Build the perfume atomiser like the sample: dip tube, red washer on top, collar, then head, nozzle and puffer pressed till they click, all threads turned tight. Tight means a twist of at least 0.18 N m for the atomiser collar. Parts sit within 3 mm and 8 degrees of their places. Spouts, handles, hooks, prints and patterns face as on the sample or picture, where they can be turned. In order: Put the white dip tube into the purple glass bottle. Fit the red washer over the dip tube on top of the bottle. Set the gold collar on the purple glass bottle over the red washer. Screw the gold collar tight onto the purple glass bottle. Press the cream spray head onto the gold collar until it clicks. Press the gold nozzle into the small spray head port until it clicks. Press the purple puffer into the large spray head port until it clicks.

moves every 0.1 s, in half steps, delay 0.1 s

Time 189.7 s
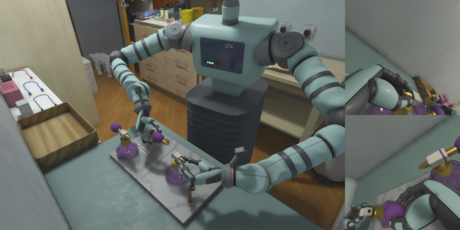C534 R480618389574516435441562448024t513519604i520556605m505556605e432588497 L503619360434494575574479564004t513469605i521451606m505454605e613591365

R514500474495516478500e544584491
R517504473497512483500e542568484
R519504478e535550481
R516504483499502497500
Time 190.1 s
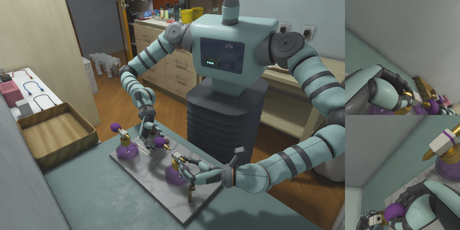C534 R483618382566501425447571454024t513519604i520556605m505556605e441605495 L503619360434494575574479564004t513469605i521451606m505454605e613591364

R510502492
hold
Ri500494499
hold
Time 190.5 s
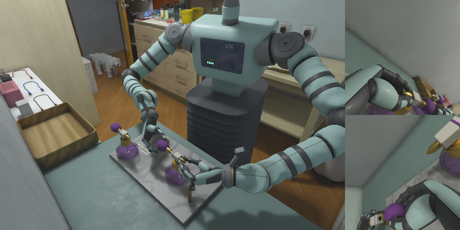C534 R484619380566500425447571454024t513519604i520556605m505556605e444609493 L503619360434494575574479564004t513469605i521451606m505454605e613591364

hold
R503496499497502501500
R506496496496502500500e517520497
R507496494e520522496
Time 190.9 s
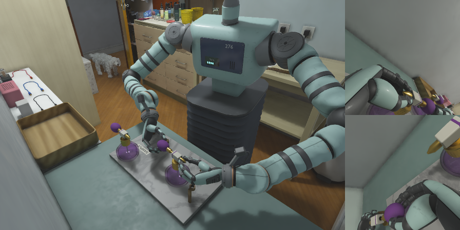C534 R484619380566500425447571453024t513519604i521556606m506556605e444610493 L503619360434494575574479564004t513469605i521451606m505454605e613591364

R507496494e517516492
R507496494e513514491
R506496496e513514491
hold
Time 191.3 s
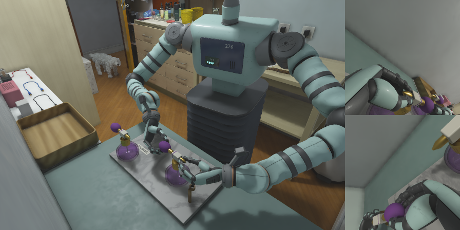C534 R486619378566499425447570453024t513519604i521556606m506556605e448614492 L503619360434494575574479564004t513469605i521451606m505454605e613591365

R502498501
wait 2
R501496503t501514497i499493498m499493497
Rt502523493i498488496m499488495
R503496499t503529490i497485495m499486494
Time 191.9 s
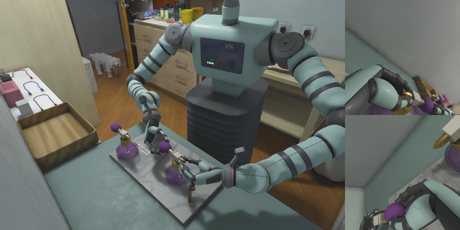C534 R486619378565499424447570453024t513519604i521556606m505556605e449615491 L503619360434494575574479564004t513469605i521451606m505454605e613591364

R506496496e512510492
R509496495t504529489i498485495m500485494e519516493
R510496493e518514490
R510496493e517514488
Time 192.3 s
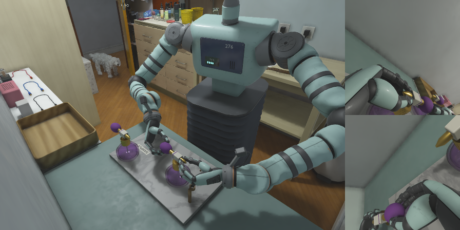C534 R487619377565499424447570453022t512520604i520555605m505556605e451617491 L503619360434494575574479564004t513469605i521451606m505454605e614591364

R510496492e519514487
R513496491e520514485
R513496491e520512485
Re515510487
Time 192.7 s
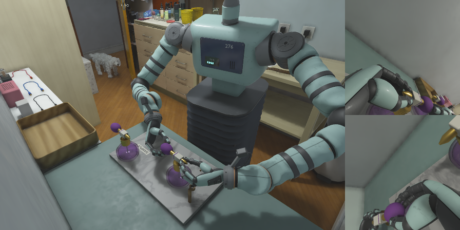C534 R488619376565499424446570453022t512520604i521555605m505556605e454620490 L504619359434495575574479564004t513469605i521452606m505454604e614590364

hold
hold
hold
R512496492 L492496514
R513496491 L491496516
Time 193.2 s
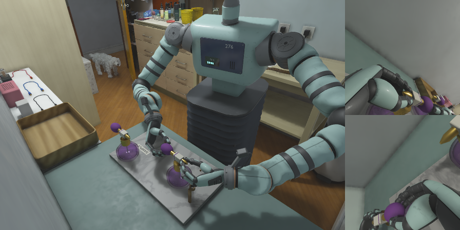C534 R488619376565499424446570453022t512520604i522555605m505556605e456621490 L504619359434495575574479564003t513469605i521452606m505455604e614590364

R514494489 Lt501488496i498506498m500504499
R516494490 L490496517
R516494490
hold
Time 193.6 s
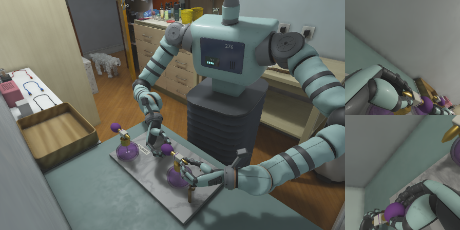C534 R488619375565499424446570453023t512520604i522555605m505556605e456621489 L504619358433495574574479564003t512470605i521452605m505455604e614590364

hold
R510494493 L493496516
R507494499 L496496514
R504496502 L498496508
R501496503 L500496504
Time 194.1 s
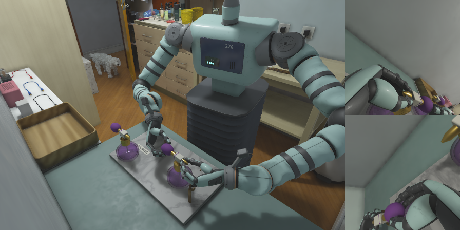C534 R488619375565499424447570453022t512521604i522555605m505556606e456621489 L504619359434494575574480564004t512470605i520452606m505455604e614590364

R501496503
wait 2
Rt501515496i498492498m500492497 Lt501494498i499503499m500502499
Rt500499500i500499500m500499500 Lt500501500i500501500m500501500
Ri500501500m500501500 Li500499500m500499500
Rt500499500i500502500m500502500 Lt500501500i500498500m500498500
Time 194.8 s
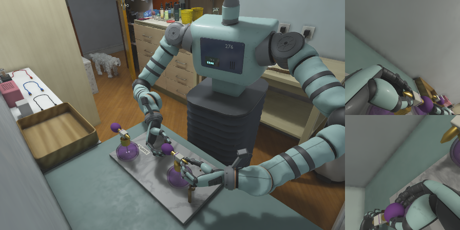C534 R488619375565499424447570453024t512520604i522556606m506556606e456621490 L504619359434494575574479564005t512470605i520451606m505455605e614590364

Rt500499500i500502500m500503500 Lt500502500i500497500m500496500
Rt500498500i500502500m500503500 L501496503t500503500i500497500m500496501
Rt501492500i499509500m500509500 Lt500506500i500493500m500490501
Rt501493500i499509499 Li499494499m500489501
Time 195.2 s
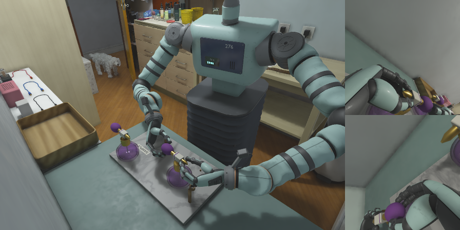C534 R488619375566499424447570453030t512517604i522559606m506560606e456621490 L504619359434494575574479564011t512473605i521448606m505452605e614590364

Rt501496500 Li499497499m500491500
Rt500499500 Lt501501499
Ri499500500 Li500501500m500501500
Rm500500499
hold
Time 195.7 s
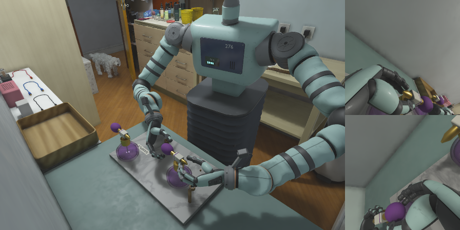C534 R488619375566499424447570453043t513511604i521567605m506567606e456621489 L504619359434494575574479564022t512477605i520443605m505441605e614590364

hold
L503496499m500501500
L510496493
R498496505 L517492488
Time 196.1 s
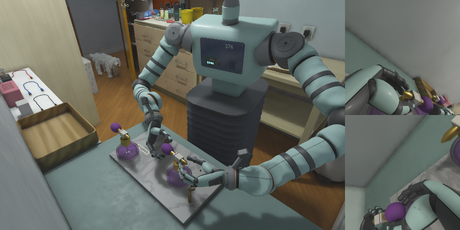C534 R488619375566499424447570453043t513511604i520566605m506567605e456621489 L504619358434494575574479564021t513477604i520444605m505444605e614590364

R493496510 L522486486
R487498518 L521470492
R482498525 L520450505
R481490527 L518438513
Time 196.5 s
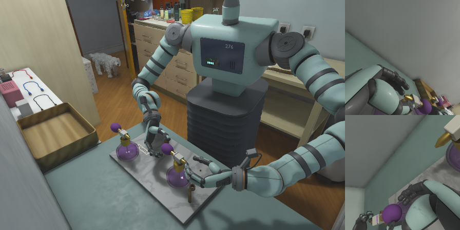C534 R486619378565499424447570453043t513511604i520566605m506567605e455620492 L509614356434494575574479564020t513477604i520444605m505444605e617587364

R486478526 L518436513
R496462527 L517446512
R504446526 L512464508
R506440525 L506480505
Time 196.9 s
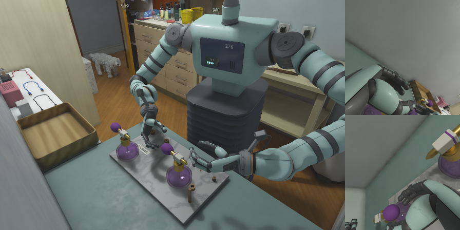C534 R484613383565499424447570453043t513511604i520566605m506567605e452618496 L513603358434495575574479564020t513477604i520444605m505444605e624579364

R507444523 L501490503
R505454518e493492497
R505468513e504502495
R503480508e506506496
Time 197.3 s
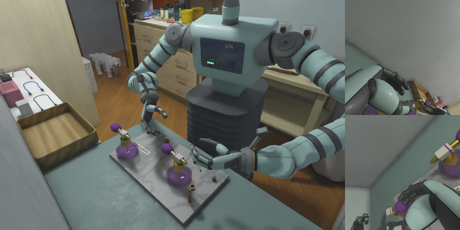C534 R485603387565499424447570453043t513511604i520566605m506567605e449616497 L513601358434494575574479564020t513477604i520444605m505444605e625577364

hold
hold
L501496503
hold
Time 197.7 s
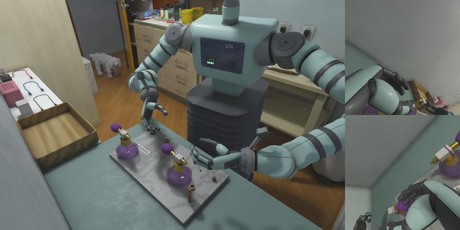C534 R485601388565499424447570453043t513511604i520566605m506567605e450616496 L513601358434494575574479564020t513477604i520444605m505444605e625577364

hold
hold
hold
hold
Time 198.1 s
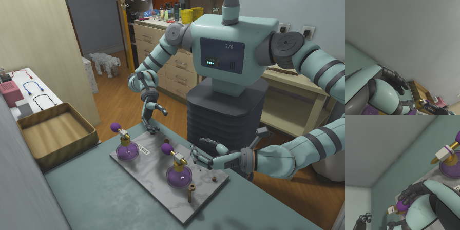C534 R485601388566499424447570453043t513511604i520566605m506567605e450616496 L513601358434494575574479564020t513477604i520444605m505444605e625577364

hold
hold
hold
hold
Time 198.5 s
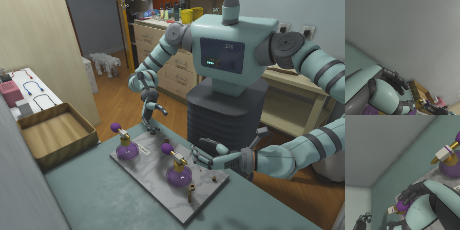C534 R485601388566499424447570453043t513511604i520566605m506567605e450616496 L513601358434494575574479564020t513477604i520444605m505444605e625577364

done
